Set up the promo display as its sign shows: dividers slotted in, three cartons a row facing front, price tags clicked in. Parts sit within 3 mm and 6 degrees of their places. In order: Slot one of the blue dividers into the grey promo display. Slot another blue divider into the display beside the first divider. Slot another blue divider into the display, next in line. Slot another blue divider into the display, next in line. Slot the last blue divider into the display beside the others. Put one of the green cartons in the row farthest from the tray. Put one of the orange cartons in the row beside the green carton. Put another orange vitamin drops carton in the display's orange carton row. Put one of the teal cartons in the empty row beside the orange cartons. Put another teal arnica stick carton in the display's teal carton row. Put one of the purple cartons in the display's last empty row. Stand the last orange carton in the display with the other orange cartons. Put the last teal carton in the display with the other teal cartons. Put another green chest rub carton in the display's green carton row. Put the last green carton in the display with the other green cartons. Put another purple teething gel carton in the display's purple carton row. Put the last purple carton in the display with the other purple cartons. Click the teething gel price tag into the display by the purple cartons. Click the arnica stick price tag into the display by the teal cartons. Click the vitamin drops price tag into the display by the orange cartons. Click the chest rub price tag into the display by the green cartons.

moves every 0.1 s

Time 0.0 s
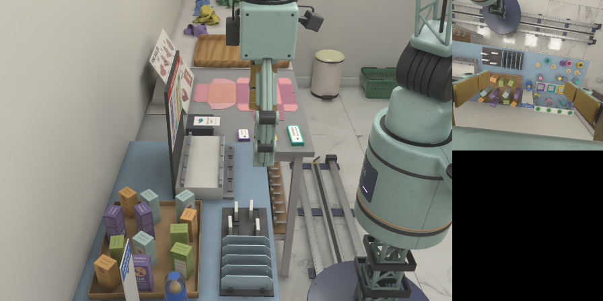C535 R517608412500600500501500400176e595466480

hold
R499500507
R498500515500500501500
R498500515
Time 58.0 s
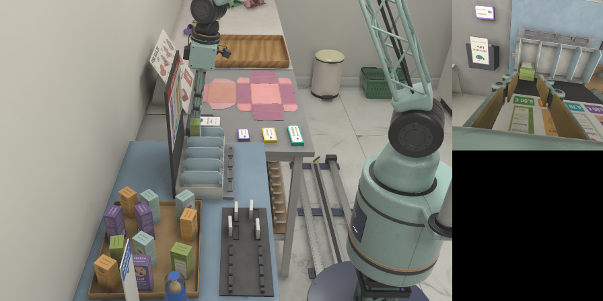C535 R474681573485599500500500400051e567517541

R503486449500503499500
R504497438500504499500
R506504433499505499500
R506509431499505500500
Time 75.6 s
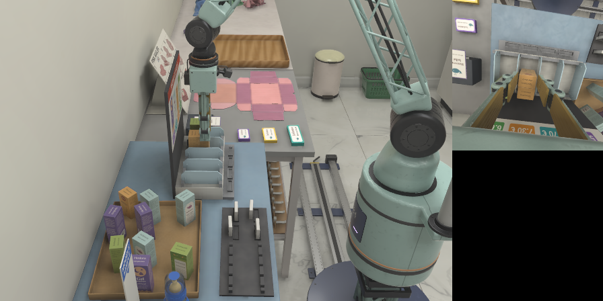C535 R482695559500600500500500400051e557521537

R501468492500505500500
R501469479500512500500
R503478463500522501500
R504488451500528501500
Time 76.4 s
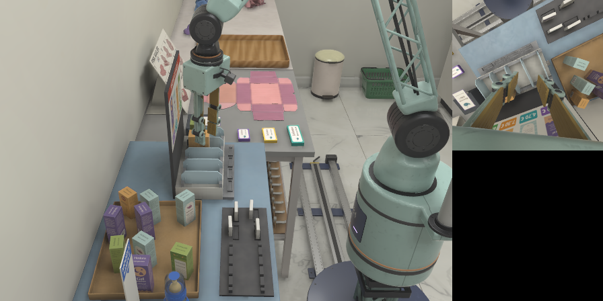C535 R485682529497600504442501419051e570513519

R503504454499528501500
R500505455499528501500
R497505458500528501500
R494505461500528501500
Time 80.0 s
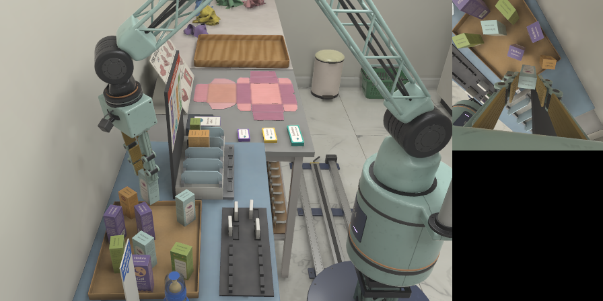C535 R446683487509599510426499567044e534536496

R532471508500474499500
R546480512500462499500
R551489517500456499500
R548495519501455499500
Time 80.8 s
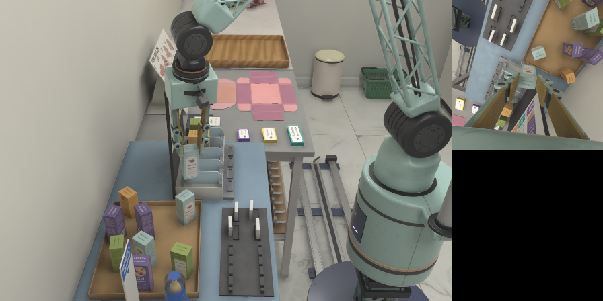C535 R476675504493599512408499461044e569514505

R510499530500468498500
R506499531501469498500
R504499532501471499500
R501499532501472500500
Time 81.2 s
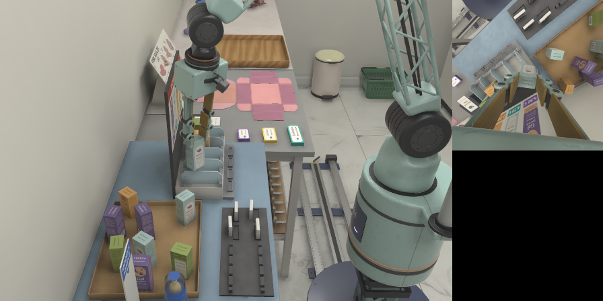C535 R478675517489599508434499425044e574512512

R498500532501473500500
R497499532501473500500
R497500533501474500500
R496501533501474500500
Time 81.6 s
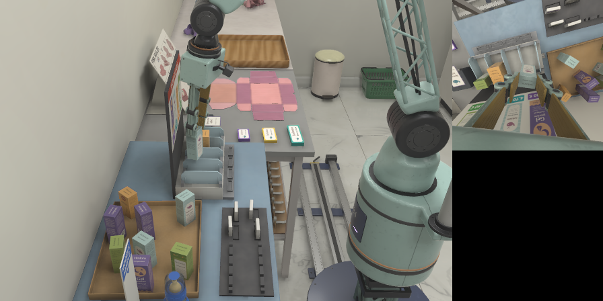C535 R477674531487599503468499405044e575511519

R496503531502475500500
R497504528502477500500
R498506522501482500500
R498508514501490501500
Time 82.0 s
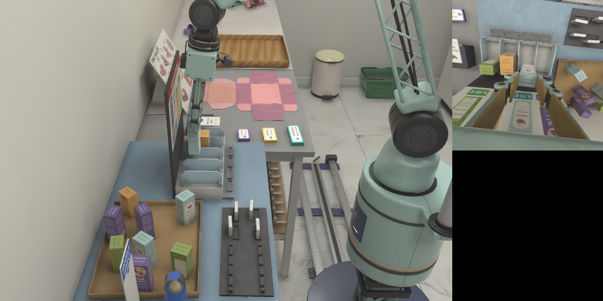C535 R475677542486599499498499400044e573513526

R499508506501496501500
hold
hold
hold
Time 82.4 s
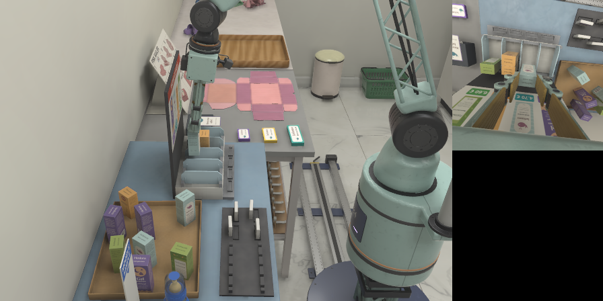C535 R475678542486599500500500400044e572513526

R500497500
R500496500500500501500
R500507500
R499523500
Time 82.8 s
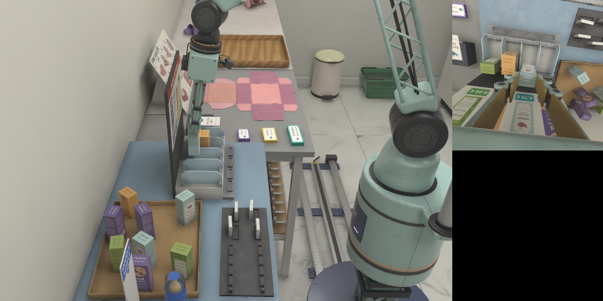C535 R475680542485599500500500400044e572513526

R498529500
R498524500
R498518500
R498516500
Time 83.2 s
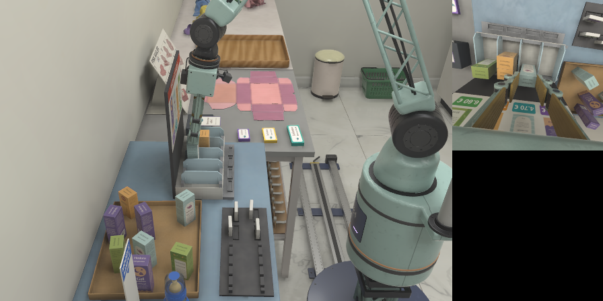C535 R474690542485599500500500400044e564517528

R498511500
R499508500
hold
R500502500
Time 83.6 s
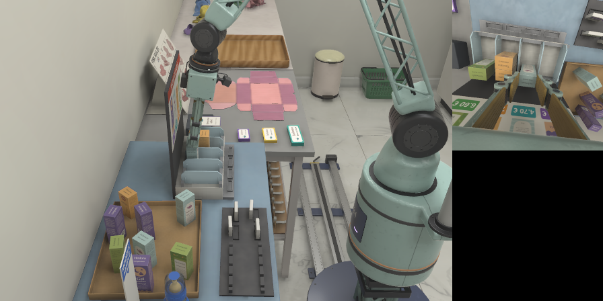C535 R474692542484599500500500400044e562518528

hold
hold
hold
R500501500500500500510
R500501500500500500507
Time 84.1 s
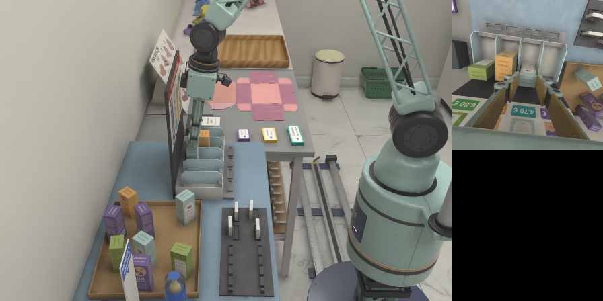C535 R474692542485599500500500400045e562518528

hold
hold
R500498500
R500490500
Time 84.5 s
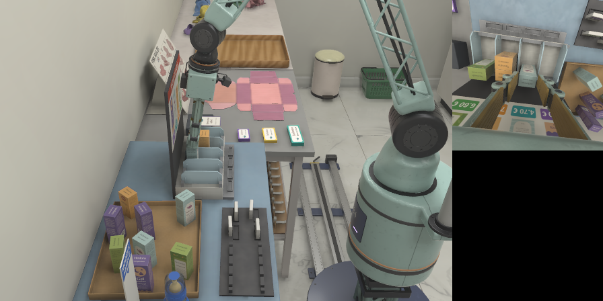C535 R474692542485599500500500400051e562518528

R500480500
R500468499
R500462496500502500500
R502465484500508498500
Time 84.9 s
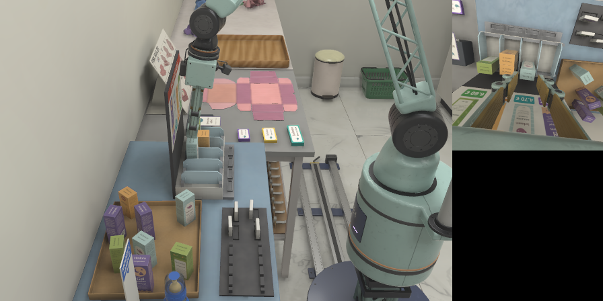C535 R474680542484599500499500400051e570514526

R504475471500516497500
R504488461500522497500
R506495456499524497500
R506501453498525496500
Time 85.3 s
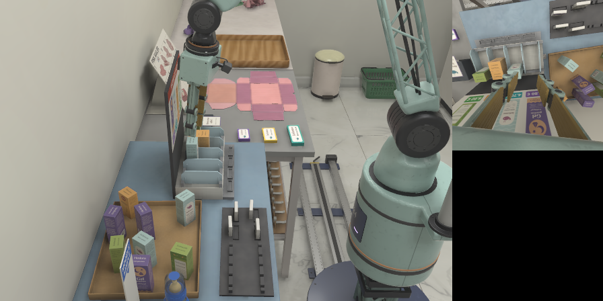C535 R476673527488599504471501404051e575511518

R506504451497527496500
R506506449497529496500
R501509449496532496500
R496511451495535497500
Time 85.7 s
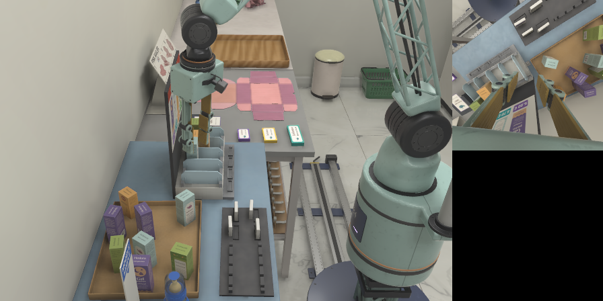C535 R478675506495600506433501425051e571513509

R489514455494538497500
R478516461492541497500
R465520470492543498500
R453522483492544499500
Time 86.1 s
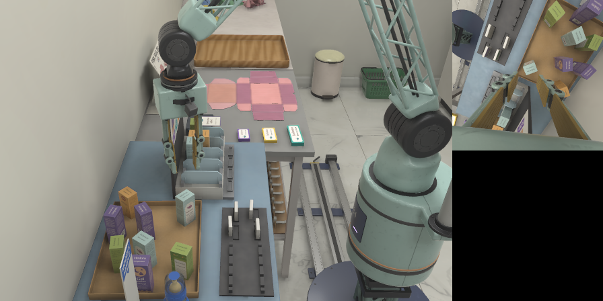C535 R470681490501600501403501476051e558520503

R444523495492544501500
R439524507492540502500
R441523512494535503500
R446521514495531504500
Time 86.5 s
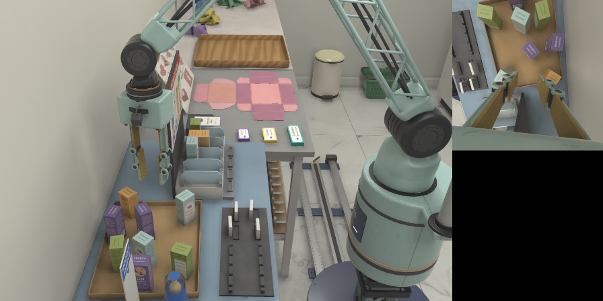C535 R446690490500600492406502533051e538532505

R453520512496527505500
R462518511497521505500
R472516508498515504500
R483513505499509504500
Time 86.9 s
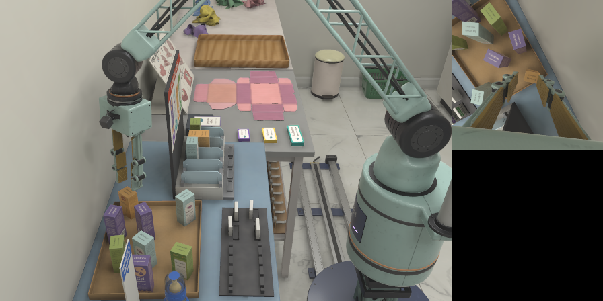C535 R430698494494599489421502561051e527540508

R492511503500505503500
R497507501
hold
hold
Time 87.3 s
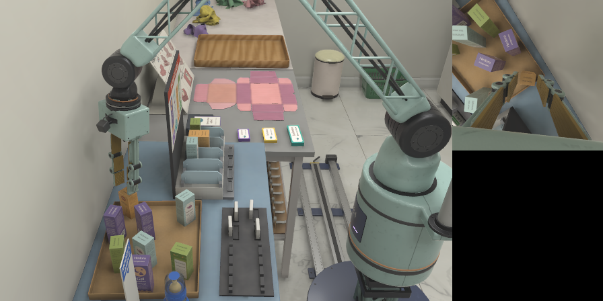C535 R428701494492599489424501565051e526542508

R500501501
R500509501
R500517500500501500500
R500520500
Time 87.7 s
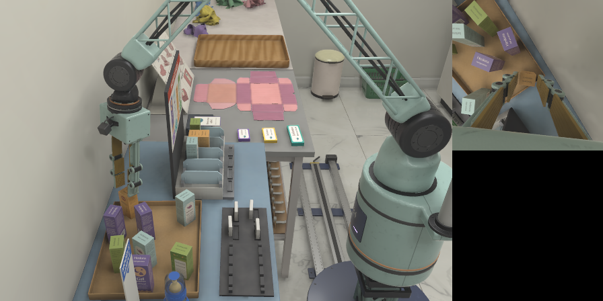C535 R428704494491599489424500565051e524543508

R500517500500500500490
R500510500
hold
hold
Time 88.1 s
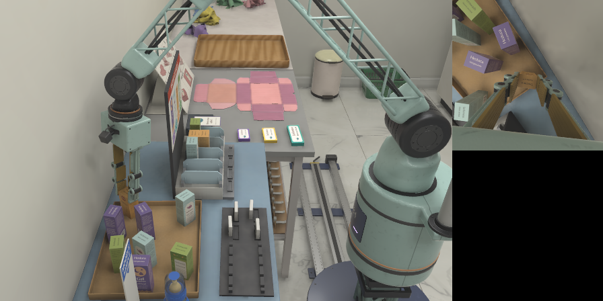C535 R428709494492599489424501565044e522545508

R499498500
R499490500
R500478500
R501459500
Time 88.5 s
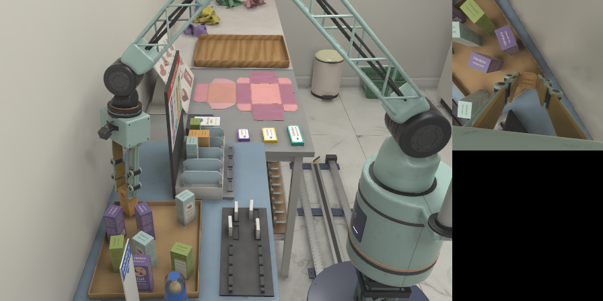C535 R428705494491599489424500565044e524543508

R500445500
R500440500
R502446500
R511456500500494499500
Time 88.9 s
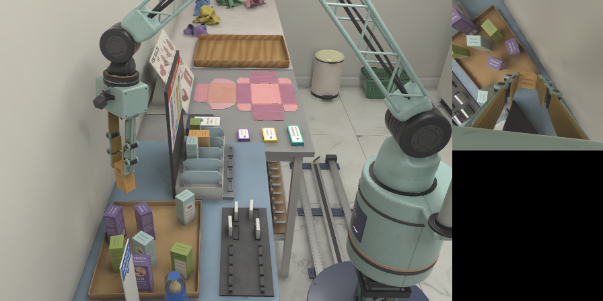C535 R428681494491599490424500565045e535534509

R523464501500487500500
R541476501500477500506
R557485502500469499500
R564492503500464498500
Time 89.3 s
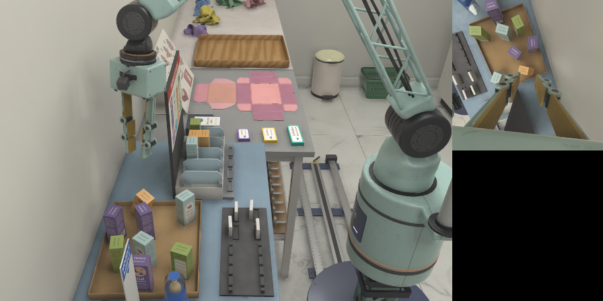C535 R444670495492599488408498539041e550523510

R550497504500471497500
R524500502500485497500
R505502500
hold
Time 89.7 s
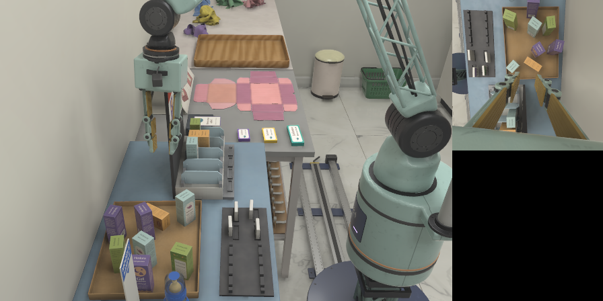C535 R457669496496599486401498513041e558519511

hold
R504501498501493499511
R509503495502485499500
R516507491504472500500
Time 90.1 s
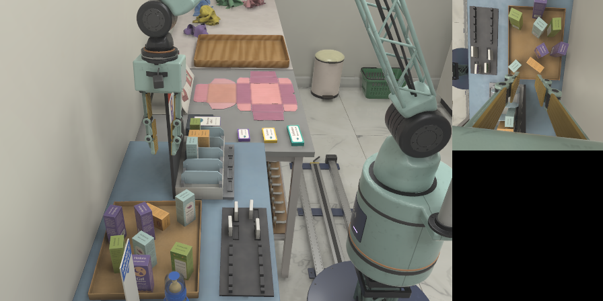C535 R459670495499599487400500503046e557520511

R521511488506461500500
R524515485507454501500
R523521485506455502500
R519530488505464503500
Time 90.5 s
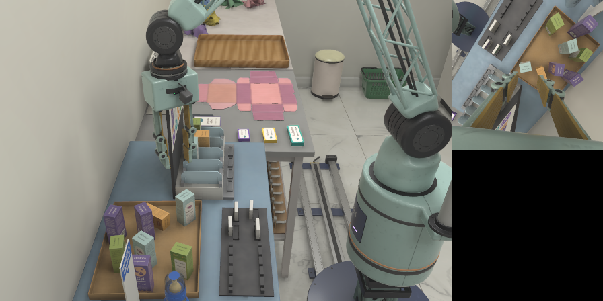C535 R468676489502600497417500444052e559519504

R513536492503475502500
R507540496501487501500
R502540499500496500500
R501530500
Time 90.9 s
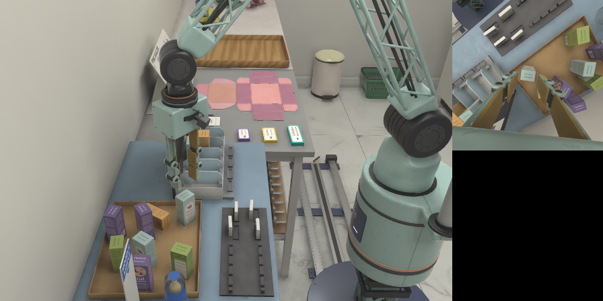C535 R472692487500600500433500426052e553523501

R500519500
R501507500
R500503500
hold
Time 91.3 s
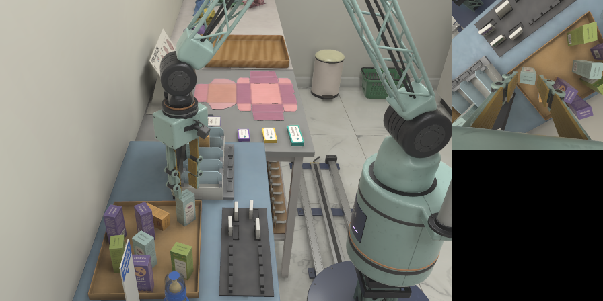C535 R472698487500600500433500426052e549525500

hold
R499508500
R499516499
R499520499
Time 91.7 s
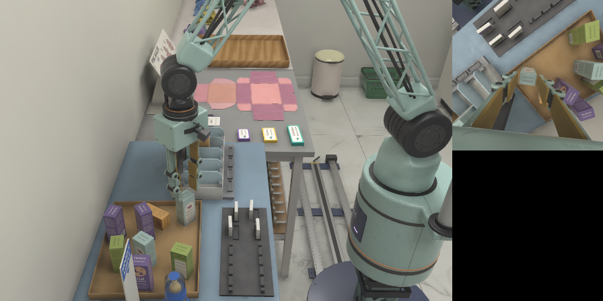C535 R472701487500600500433500426052e547526500

R500515500500500500489
R501509500
hold
hold
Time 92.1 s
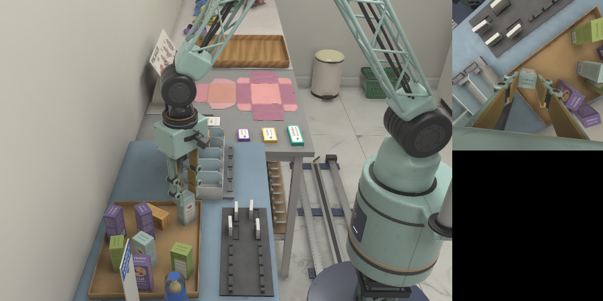C535 R472705487500600500433500426044e544528499

R499499500
R499490500
R501478501
R505461504500498500500
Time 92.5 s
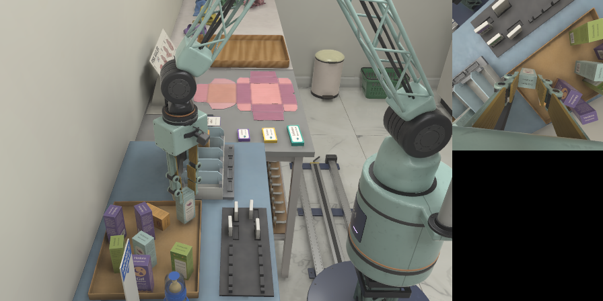C535 R472701487500600500433500426044e547526500

R508450509500495500500
R516451520500490500500
R522460533500485499500
R521468548500481499500
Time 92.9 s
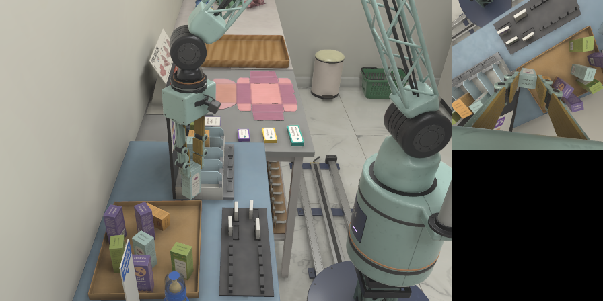C535 R478682495498600500444499417044e564516506

R516471557500478498500
R510474562501477498500
R506476563502478498500
R504478560503479499500
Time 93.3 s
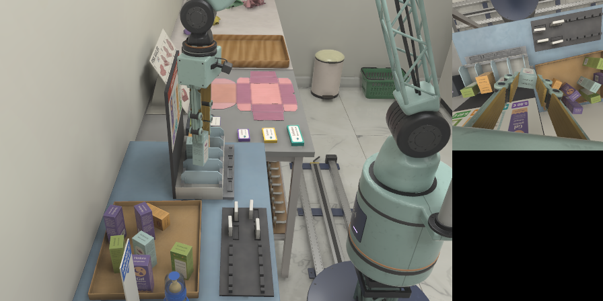C535 R482670520499600497473497404044e575511518

R503482556503480499500
R503488546503484499500
R502494536503488500500
R501501522503492500500
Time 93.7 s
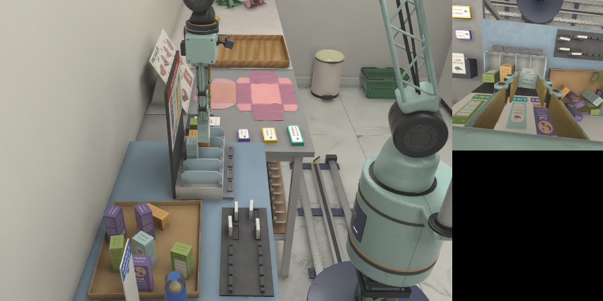C535 R483664540500600498497498400044e578511524

R500505511
R499506504502498499500
hold
hold
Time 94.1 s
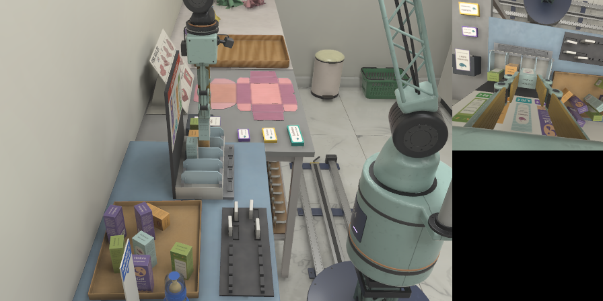C535 R483666543500600500501500400044e576511525

hold
R500513500
R500526499500501501500
R498535500
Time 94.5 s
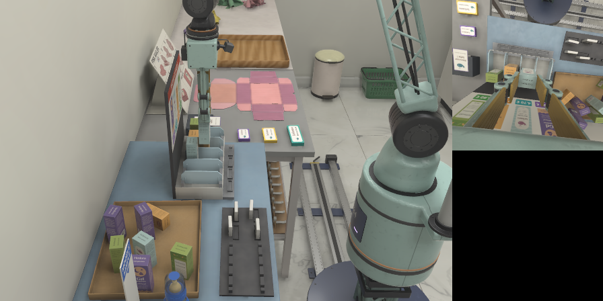C535 R483671542500600500500500400044e573512526

R499532500
R498531500
R499528500
R499525500
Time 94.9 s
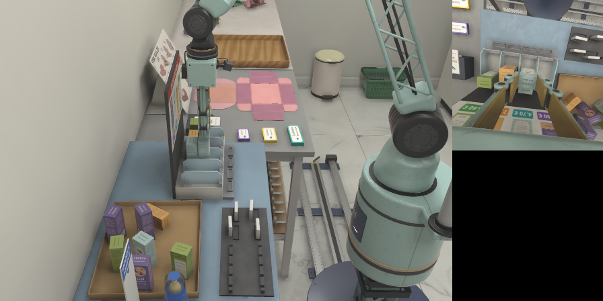C535 R482685542500600500500500400044e565516527

R499521500
R499517500
R499514500
R499510500
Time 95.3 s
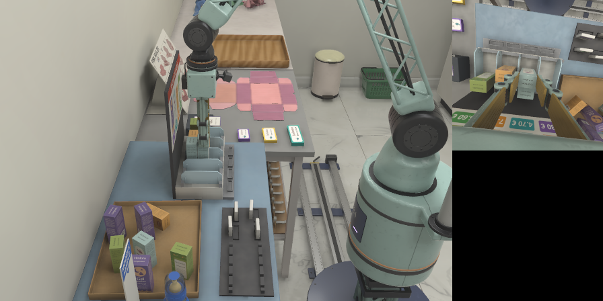C535 R482692542500600500500500400044e559519528

R500507500
hold
R500501500
hold
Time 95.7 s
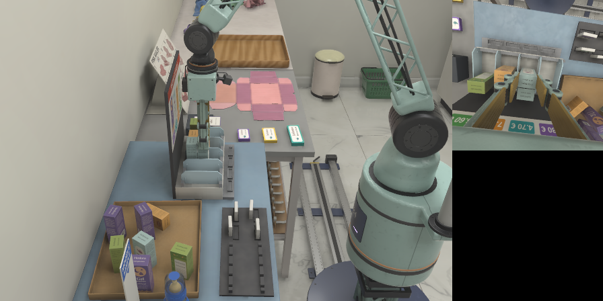C535 R482694542499600500500500400044e558520528

hold
R500501500500500500510
R500501500500500500507
hold
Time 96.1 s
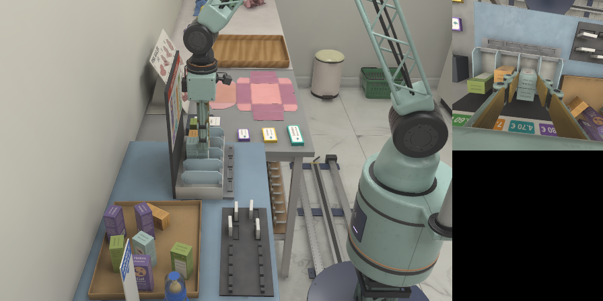C535 R482694542500600500500500400051e558520528

hold
R500495500
R500486500
R500475497500499500500
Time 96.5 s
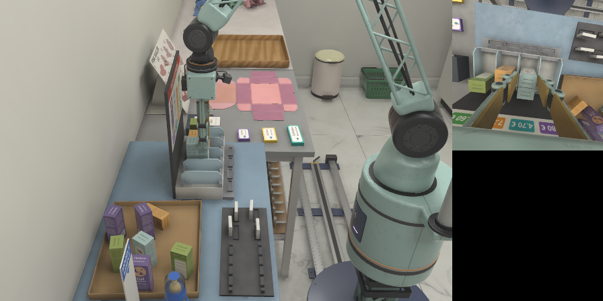C535 R482692542500600500500500400051e560519528

R500467492500498500500
R500468477500496501500
R501478458499493501500
R500490442499490501500
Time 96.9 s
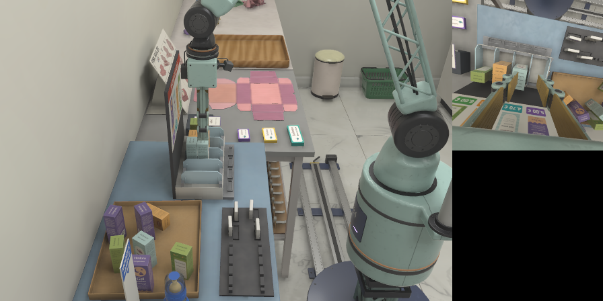C535 R482679533498600500506500400051e569514522

R500498436499489502500
R499503433499488503500
R496507433498488503500
R489509435497487502500
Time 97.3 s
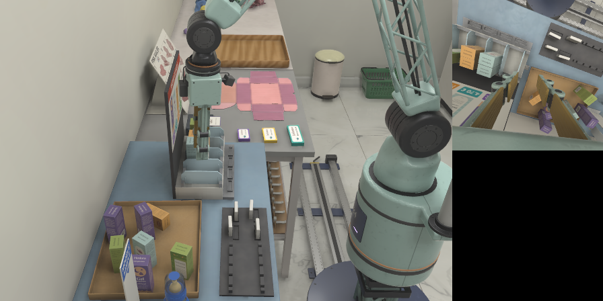C535 R482680505494600501522502403051e571513510

R482510437497486502500
R471512442496486503500
R460513450496486503500
R451514462496487503500
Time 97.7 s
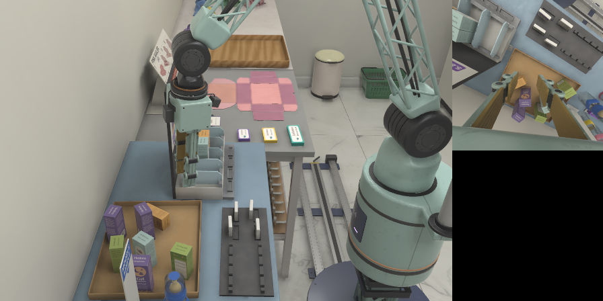C535 R471684481492600498541502409051e561518500

R446515472496488503500
R448515483496490503500
R456516489496492503500
R470515493497495504500
